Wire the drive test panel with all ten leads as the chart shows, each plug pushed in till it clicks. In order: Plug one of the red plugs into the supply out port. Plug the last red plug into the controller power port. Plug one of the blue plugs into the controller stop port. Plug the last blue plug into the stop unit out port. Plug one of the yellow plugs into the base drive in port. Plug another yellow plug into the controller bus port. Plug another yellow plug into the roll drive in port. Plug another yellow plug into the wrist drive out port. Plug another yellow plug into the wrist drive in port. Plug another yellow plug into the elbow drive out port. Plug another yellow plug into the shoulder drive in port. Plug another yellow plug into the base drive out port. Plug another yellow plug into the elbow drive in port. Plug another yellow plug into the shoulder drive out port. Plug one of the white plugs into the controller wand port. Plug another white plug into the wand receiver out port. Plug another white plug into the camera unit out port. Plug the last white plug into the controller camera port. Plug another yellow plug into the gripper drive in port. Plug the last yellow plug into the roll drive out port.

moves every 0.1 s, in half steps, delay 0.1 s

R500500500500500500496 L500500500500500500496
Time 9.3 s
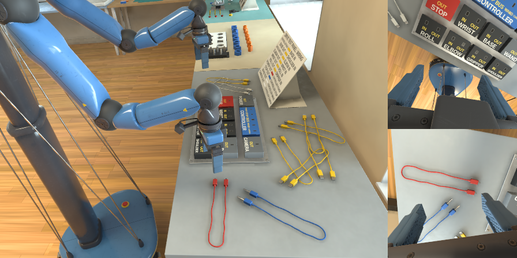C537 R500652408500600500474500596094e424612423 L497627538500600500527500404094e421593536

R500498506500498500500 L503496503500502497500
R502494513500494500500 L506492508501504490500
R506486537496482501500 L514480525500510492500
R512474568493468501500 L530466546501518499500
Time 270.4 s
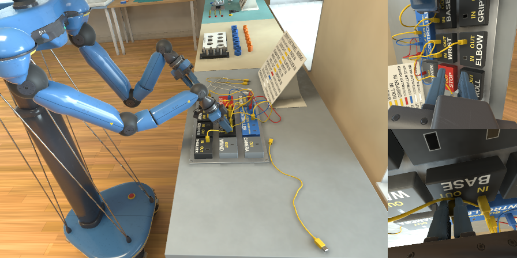C537 R523690495553585496507500600012e419652468 L488657540556581481424559527025e405671551

hold
R499522499
R503502500500500500500
hold
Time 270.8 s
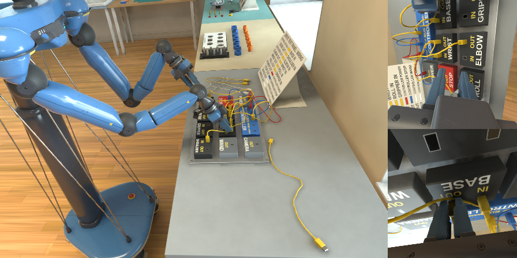C537 R523690495555584496507500600012e419653467 L488657540556581481424559527025e405671551

hold
hold
hold
R503508500500500503500
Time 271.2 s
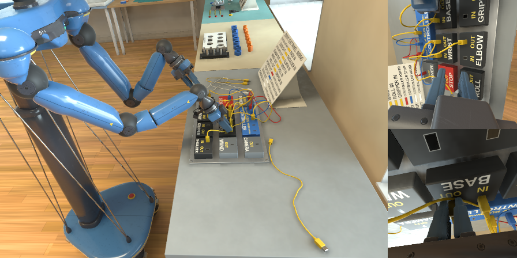C537 R523690495554584496507500600012e419653467 L488657540556581481424559527025e405671551

R501512501499500507500
R500518500500500508500
R499522501500500508500
R499522501500500508500
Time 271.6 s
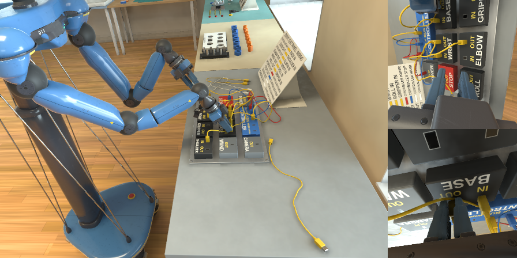C537 R523690495551586496507500600012e420651468 L488657540556581481424559527025e405671551

hold
hold
R499512501
R499502501499498504510
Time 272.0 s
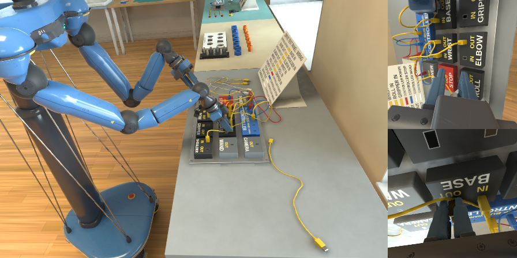C537 R523690495550586496508500600012e421651468 L488657540556581481424559527025e405671551

R499500501499498504507
hold
R499500501501500501500
hold
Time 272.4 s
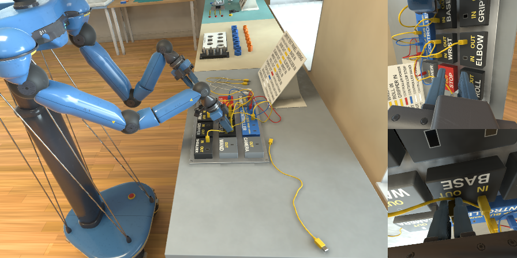C537 R524690495549587496507501600012e421650468 L489657540555581481424558527025e405671551

hold
hold
hold
hold
R496492499
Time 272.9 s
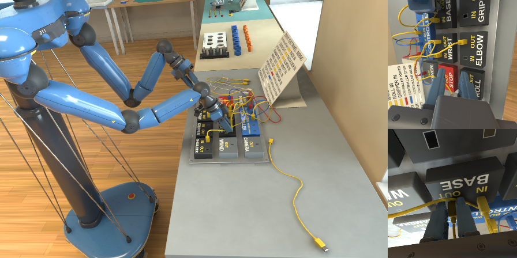C537 R523690496549587496507501600019e421650468 L489657540555581481424559527025e405671551

R492482500
R483464503
R476452502
R479460502
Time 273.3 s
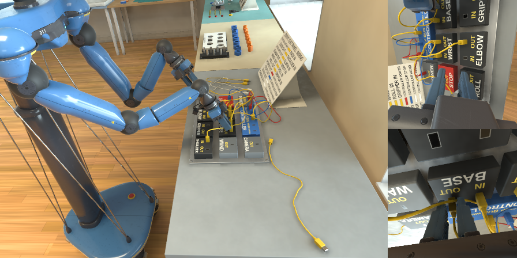C537 R521685496549587496507500600019e420651468 L489657540555581481423558527025e405671551

R487476502
R494488500
hold
hold
